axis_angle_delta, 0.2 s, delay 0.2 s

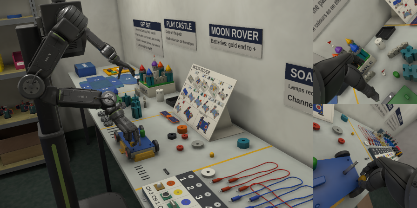R 197 -395 881, 0 0 -100, 50 -87 0, 11, tips 13 28 104, 19 51 105, 4 52 105, -8 35 47, -18 35 43. L 410 357 962, 0 0 -100, -98 18 0, 81, tips 13 10 103, 18 -89 104, 3 -90 105, -11 -90 102, -24 -88 86. Base. Camera -78 -1470 1451, 33 88 -35, 92 -38 -9

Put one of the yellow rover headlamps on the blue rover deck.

right position: -0.1 0.1 -0.1; rotation: 0.07 0.28 -0.96 0.2; gripper: 0.0; thumb: 0.0 1.0 -0.3; index: 0.0 -0.5 -0.2; middle: 0.1 -0.6 -0.2; ring: 0.0 0.0 0.0; little: 0.0 -0.1 0.1
left position: 0.0 0.0 0.0
base: 0.0 0.0 0.0
